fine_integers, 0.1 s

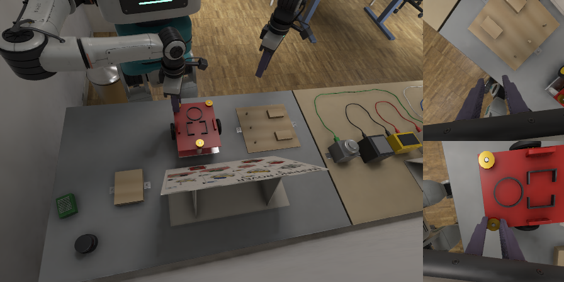R 351 -9 111, 0 1 -100, 90 -43 0, 25. L 340 330 183, 0 0 -100, 62 -78 0, 38. Base. Camera 813 -123 736, -40 25 -88, 37 93 10
35104,-933,11136,-26515,-16738,-11,2520,33973,33045,18319,-29622,-10338,-32,3831,0,0,0

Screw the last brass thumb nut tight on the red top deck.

35096,-917,11141,-29581,-10416,-32,20,33975,33049,18327,-29623,-10337,-34,3831,-1,0,4
